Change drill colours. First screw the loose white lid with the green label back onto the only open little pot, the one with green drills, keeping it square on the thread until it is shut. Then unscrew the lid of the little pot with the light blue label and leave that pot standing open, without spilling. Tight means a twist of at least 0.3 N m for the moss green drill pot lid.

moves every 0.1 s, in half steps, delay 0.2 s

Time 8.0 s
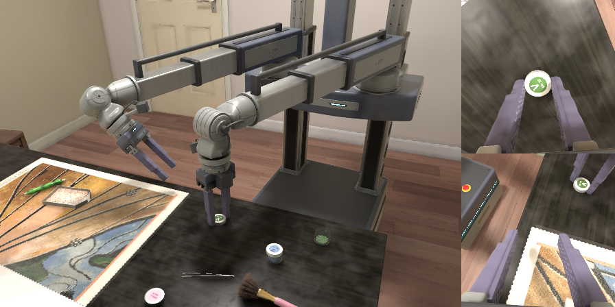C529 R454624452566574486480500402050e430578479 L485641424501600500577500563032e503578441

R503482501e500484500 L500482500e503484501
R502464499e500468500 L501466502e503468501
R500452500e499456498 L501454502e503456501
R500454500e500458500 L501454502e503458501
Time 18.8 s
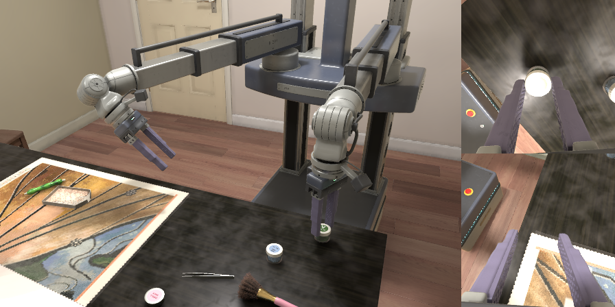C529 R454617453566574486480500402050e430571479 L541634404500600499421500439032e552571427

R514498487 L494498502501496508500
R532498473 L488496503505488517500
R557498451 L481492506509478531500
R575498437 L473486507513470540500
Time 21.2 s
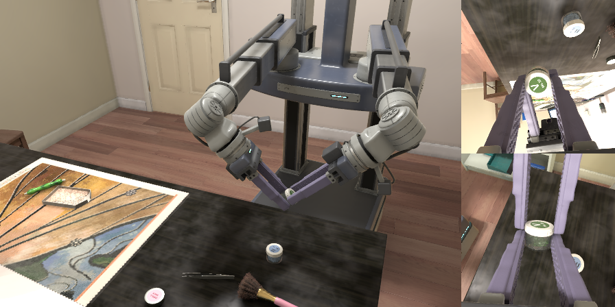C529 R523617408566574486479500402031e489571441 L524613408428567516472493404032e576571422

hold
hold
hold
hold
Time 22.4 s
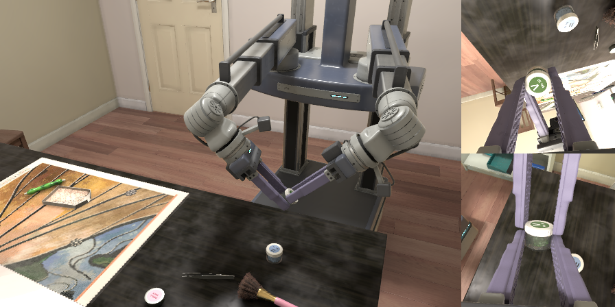C529 R522617408566574486479500402031e489571441 L524613408428567516457474414032e576571422

L501498502460536508500
L503498501466532506500
L503500501477520503500
hold
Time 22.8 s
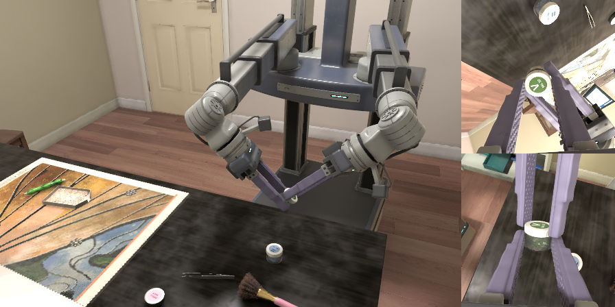C529 R522617408566574484477498403032e489571442 L523613408427567516442453433032e576571422

hold
hold
hold
R499500503503498501516
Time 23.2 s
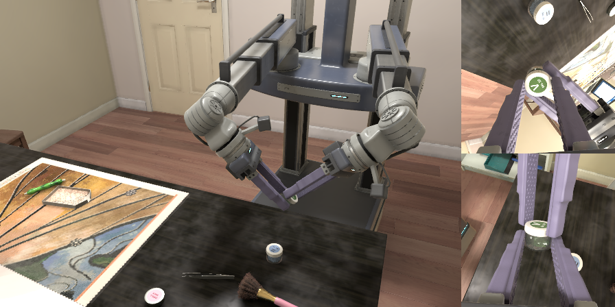C529 R522617408566574484478499402032e489571442 L524613408428567516440450437032e576571422

hold
hold
R501498502
hold
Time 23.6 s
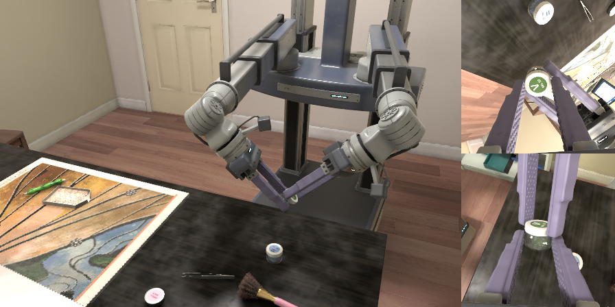C529 R522617408566574485478499402043e489571442 L524613408428567516440449439032e576571422

hold
hold
hold
hold
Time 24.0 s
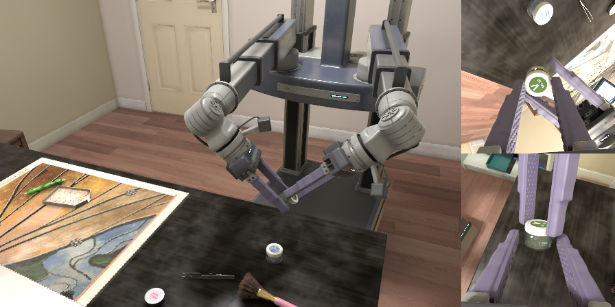C529 R522617408566574486479500402048e489571441 L524613408428567516440449439032e576571422

hold
R499498503
hold
hold
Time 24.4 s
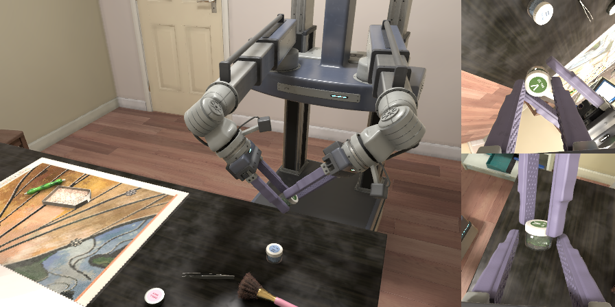C529 R522617408566574486479500402048e489571441 L524613408428567516440449439032e576571422

hold
R481496506500500500503
R459496511 L501500502499502498500
R428496525 L506510499493506494500
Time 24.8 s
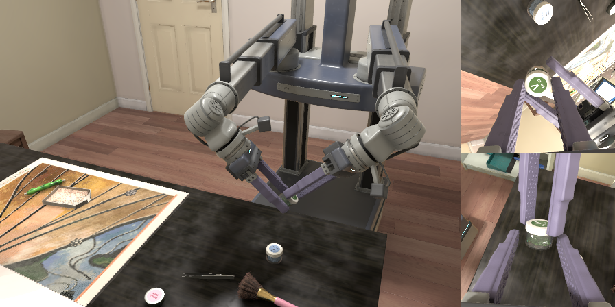C529 R521617409566574486479500402048e488571441 L524613408428567516440449439032e576571422

R410498539 L513524499486510487500
R402498566 L520542496476520475500
R413498592 L528556494469528463500
R435498613 L535560491464536457500
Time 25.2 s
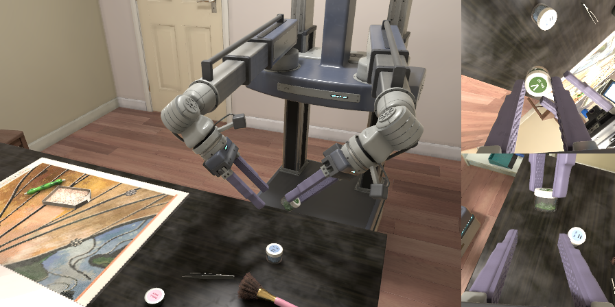C529 R505617416566574486479500402051e474571448 L526618408435574514431450447032e574571423

R455498624 L538556492464540452500
R471498626 L540550492467544449500
R483498616 L538540492472544449500
R489500592 L538530492477544451500
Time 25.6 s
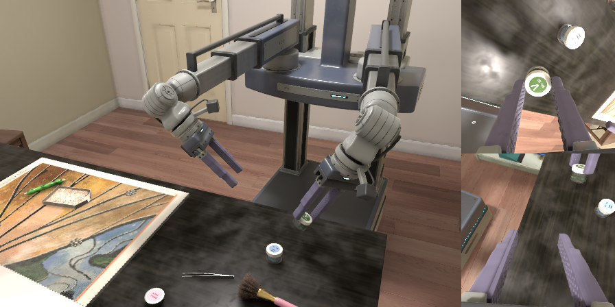C529 R495617439566574485479500402051e467571470 L533629406463593508408466479032e565571424

R493500564500500500500 L533518495480542454500
R495500533 L526508495487534464500
R499498513 L518502497491524473500
L510498498496512486500
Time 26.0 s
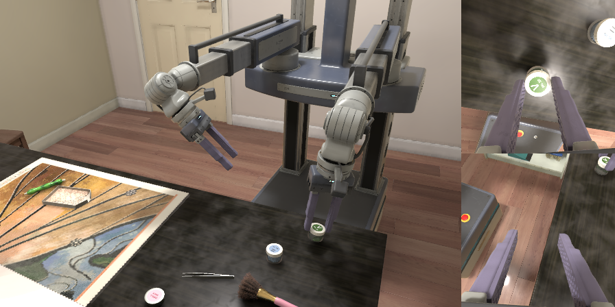C529 R494617453566574485478500402051e467571483 L539634405494600500401494509032e554571427

L504498500
hold
hold
hold
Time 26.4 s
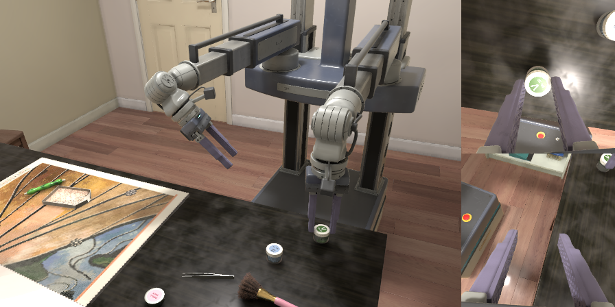C529 R494617453566574485479500402051e467571483 L540634404500600499401500515032e552571427

hold
hold
R500500500 L500498500
R500502500 L500502500
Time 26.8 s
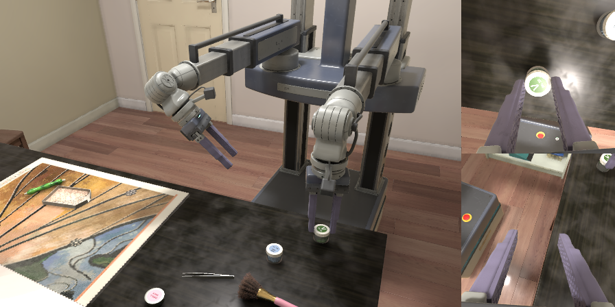C529 R494617453566574485479500402051e467571483 L540634404500600499401500514032e552571427

R500504500 L500504500
R501506502 L501506502
R501506502 L501506502
R501506502 L501506502
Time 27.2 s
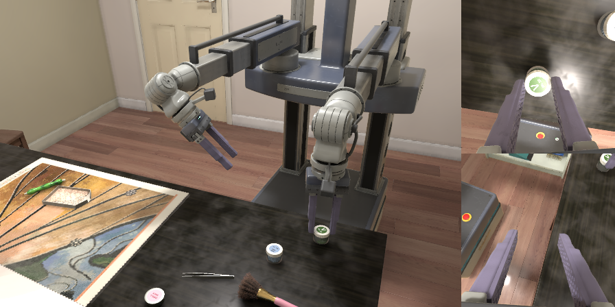C529 R494618453566574485479500402051e467572483 L540635404500600499401500514032e552572427

R500504500 L500504500
R500502500 L500502500
hold
hold
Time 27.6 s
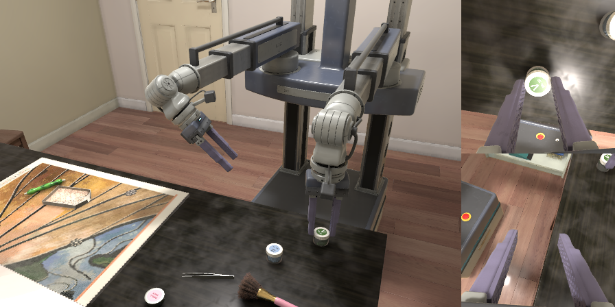C529 R494620453566574485479500402051e467573483 L540636404500600499401500514032e552573427

hold
L501498502500500500517
hold
hold
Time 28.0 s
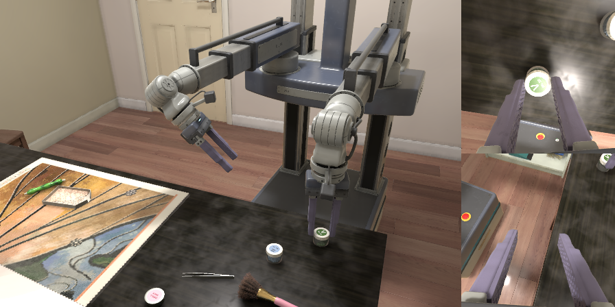C529 R494620453566574485479500402051e467573483 L540636404500600499401500514032e552573427

L500498500
hold
hold
hold
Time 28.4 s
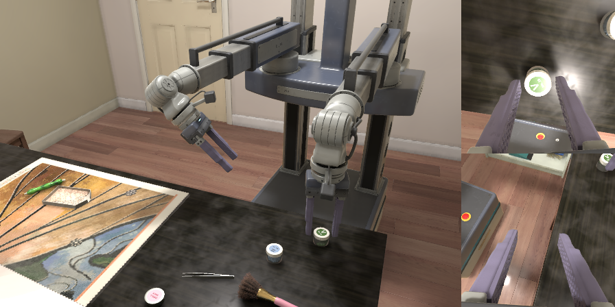C529 R494620453566574485479500402051e467573483 L540636404500600499401500514049e552573427

hold
hold
hold
R501496502 L500494500
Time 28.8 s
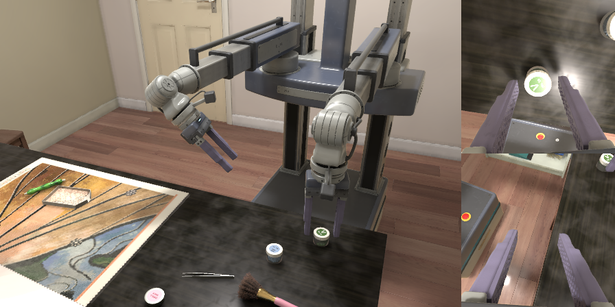C529 R494620453566574485479500402051e467573483 L540636404500600499401500514049e552573427

R501486502e500488500 L500486500e500488500
R500476500e500478500 L500476500e500478500
R500472500e499476498 L501472502e500476500
hold
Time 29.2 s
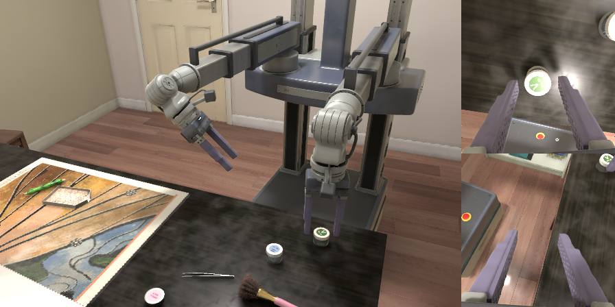C529 R494617453566574485479500402051e467571483 L540633404500600499401500514049e552571427

hold
hold
hold
hold
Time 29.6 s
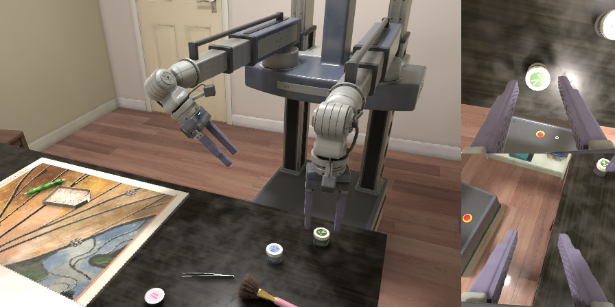C529 R494616453566574485479500402051e467569483 L540632404500600499401500514049e552569427

L486498493500502500500
L467498484500506500500
L438498472500510500500
L419498463502512499500
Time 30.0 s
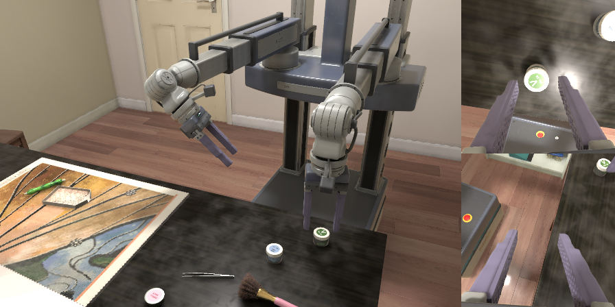C529 R494616453566574485479500402051e467569483 L536632402500600499401500517049e550569426

L407498457502512499500
L408498459502512499500
L425498467500510500500
L447498477500508500500
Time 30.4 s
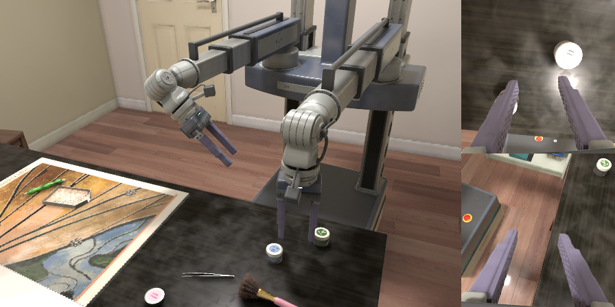C529 R494616453566574485479500402051e467569483 L521632396500600500403500524049e534569417

L475498487
hold
hold
hold
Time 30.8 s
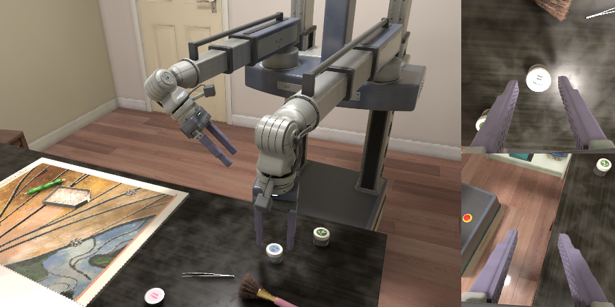C529 R494616453566574485479500402051e467569483 L514632392501600500404501527049e527569413

hold
hold
R501506502e500508500 L500506500e501508502
R500518500e500520500 L500516500e501520502
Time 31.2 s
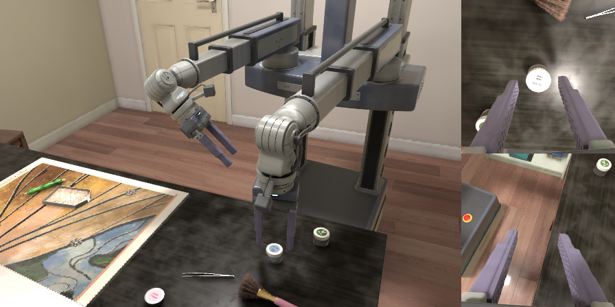C529 R494616453566574485479500402051e467569483 L514632392500600500404500527049e527569413

R500524500e500526500 L501524502e501526502
R500516500e500518500 L501516502e501518502
hold
R501498502
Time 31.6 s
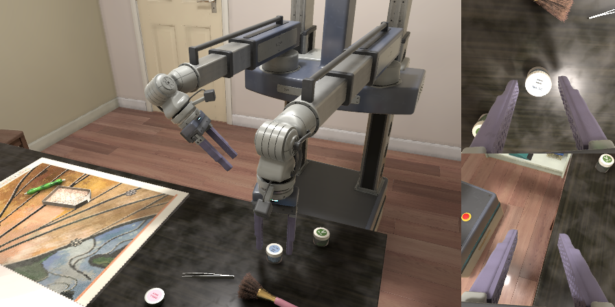C529 R494620453566574485479500402051e467573483 L514636392500600500404500527049e527573413

hold
hold
L501498502
L501498502500502500460
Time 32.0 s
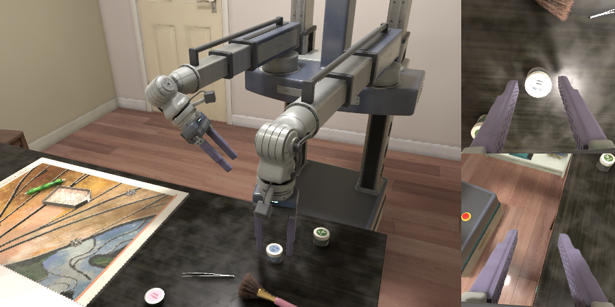C529 R494620453566574485479500402051e467573483 L514636392500600500404500527049e527573413

L501498502500502500460
L501498502500500500460
hold
L501498502500500500460
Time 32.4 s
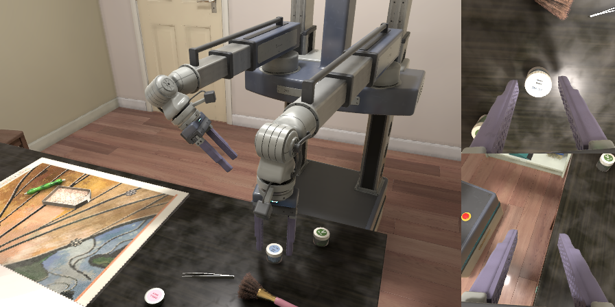C529 R494620453566574486479500402051e467573483 L514636393501600500404500528047e527573414

L501498502500500500462
hold
hold
hold
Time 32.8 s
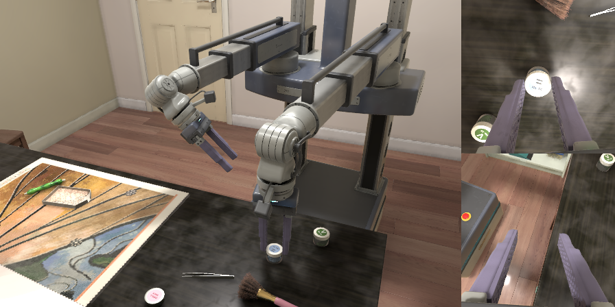C529 R494620453566574486479500402051e467573483 L514636393501600500404500527033e527573414

L500498500
hold
hold
hold
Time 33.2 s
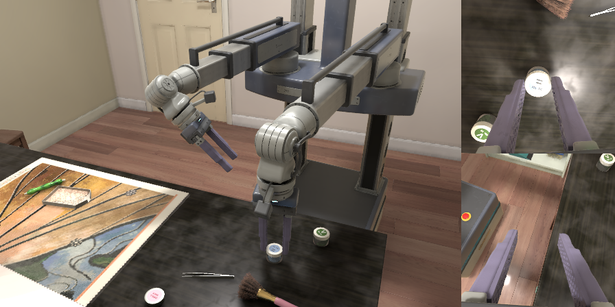C529 R494620453566574486479500402051e467573483 L514636393501600500404500527033e527573414

L500500500
R500502500 L500502500
hold
hold
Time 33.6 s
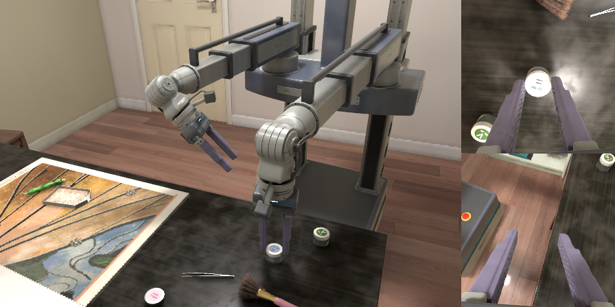C529 R494620453566574485479500402051e467573483 L514636393501600500404500527033e527573414

hold
L499500498
hold
hold
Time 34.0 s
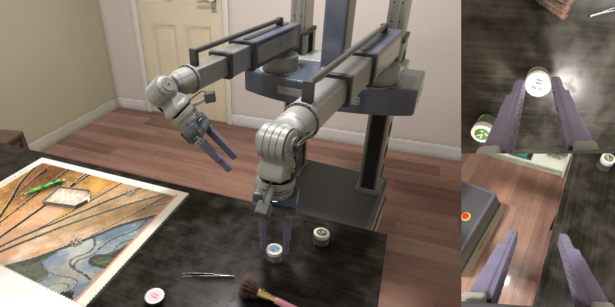C529 R494620453566574485479500402051e467574483 L514636393500600500404500527033e527574413

hold
L499500498500496500500
L500500500500474500500
L500500500500448500500
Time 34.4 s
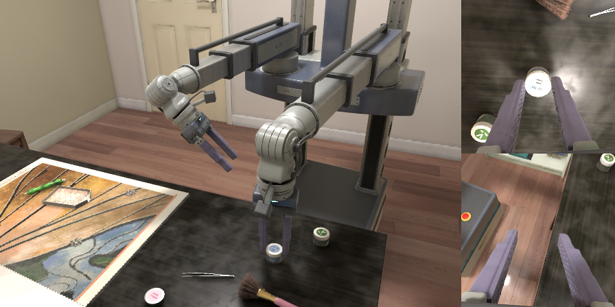C529 R494620453566574485479500402051e467574483 L514636393500600500404500527033e527574413

L500500500500416500500
L500500500500396500500
L500502500500386500500
L500502500500384500500
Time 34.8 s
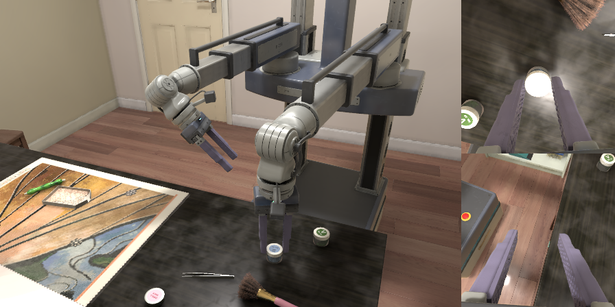C529 R494620453566574485479500402051e467574483 L514636393500600500402500480033e527574413

L500502500500382500500
L500502500500384500500
L500502500500384500500
L500502500500386500500
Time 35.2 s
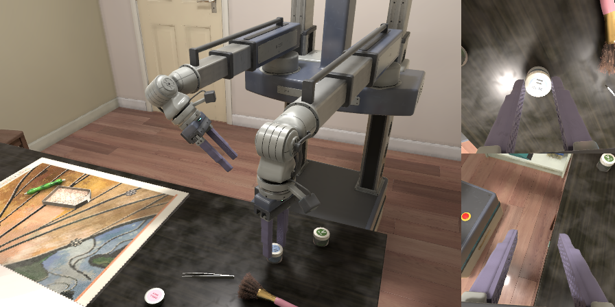C529 R494620453566574485479500402051e467574483 L514636393500600500443500418033e527574413

L500502500500398500500
L500502500500418500500
L500502500500452500500
hold
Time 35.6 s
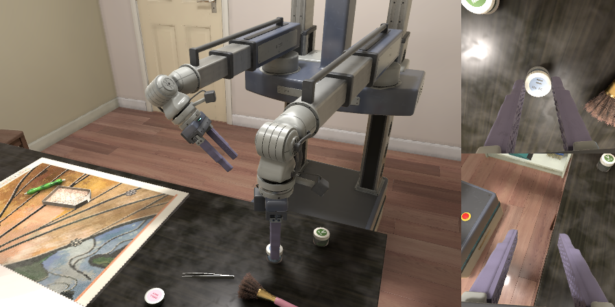C529 R494620453566574485479499402051e467574483 L514636393500600500506500400033e527574413

hold
hold
R499500498
R499498498 L500498500
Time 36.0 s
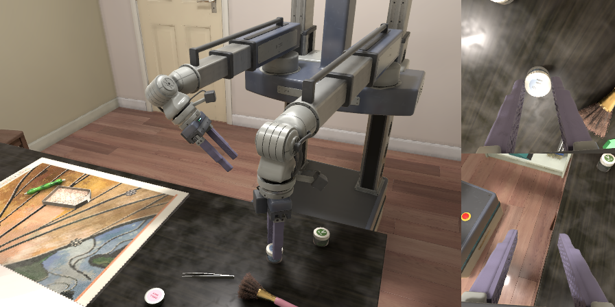C529 R494620453566574485479499402051e467574483 L514636393500600500514500401033e527574413

R499496498
hold
hold
hold
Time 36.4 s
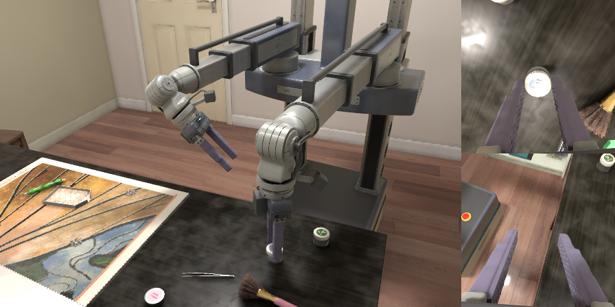C529 R494619453566574485479500402051e467573483 L514636393500600500515500401033e527573414

L500498500500472500500
L500498500500444500500
L500498500500412500500
L500498500500396500500
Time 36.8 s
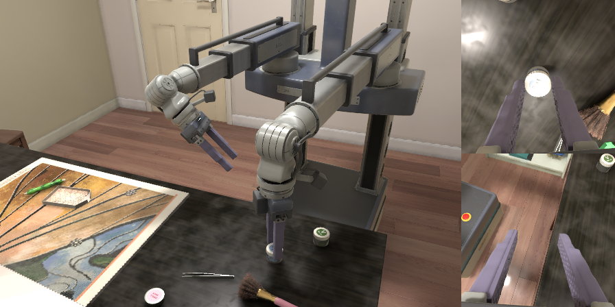C529 R494619453566574485479500402051e467573483 L514636393500600500531500405033e527573414

L500498500500384500500
L500498500500382500500
L500498500500380500500
L500498500500380500500
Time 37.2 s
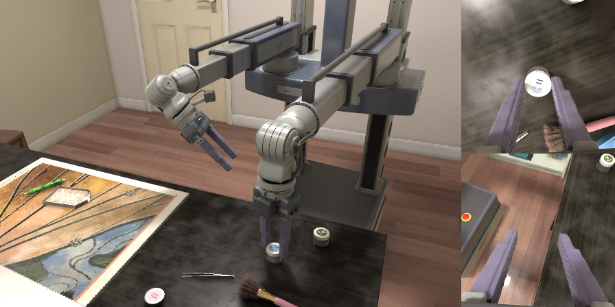C529 R494619453566574485479500402051e467573483 L514636393500600500590500457033e527573414

L500498500500380500500
L500498500500380500500
L500498500500380500500
L500498500500380500500
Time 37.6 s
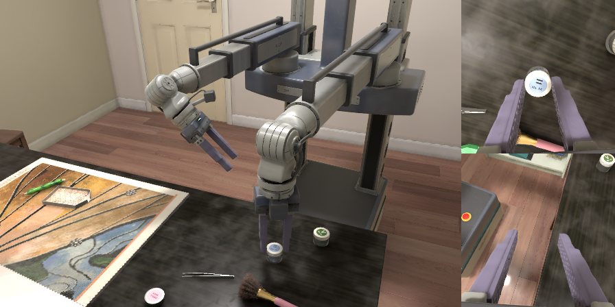C529 R494619453566574485479500402051e467573483 L514636393500600500597500525033e528573414

L500498500500380500500
L500498500500380500500
L500498500500382500500
L500500500500380500500
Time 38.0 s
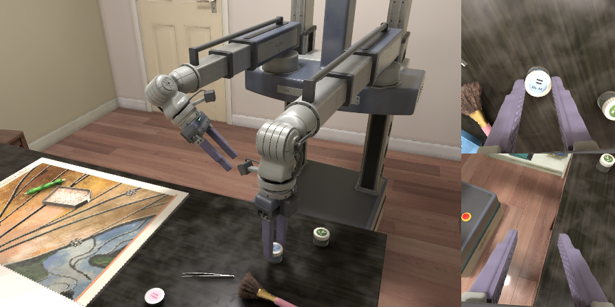C529 R494619453566574485479500402051e467573483 L514636393500600500543500590033e528573414

L500500500500378500500
L500500500500384500500
L500500500500398500500
L500500500500418500500
